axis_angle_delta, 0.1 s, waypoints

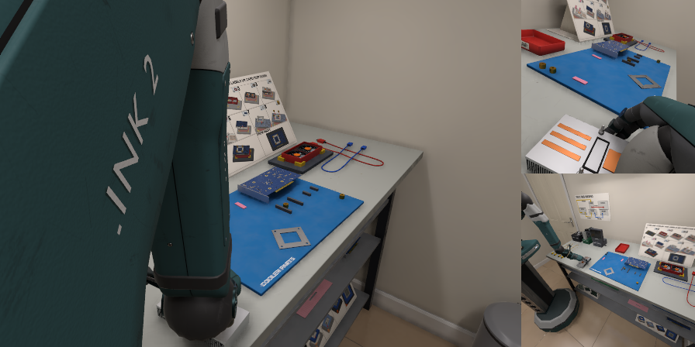R 553 85 21, 18 40 -90, 91 -41 0, 65, tips 15 8 124, 22 87 126, 4 88 125. Base. Camera 147 -55 478, 90 10 -43, 12 -99 2

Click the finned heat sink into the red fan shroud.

position: -0.1 -0.1 -0.1; rotation: 0.68 -0.33 -0.65 10.4; gripper: 4.9; thumb: 0.2 1.6 -0.1; index: 0.0 -0.9 0.0; middle: 0.0 -0.6 0.0
base: 0.0 0.0 0.0
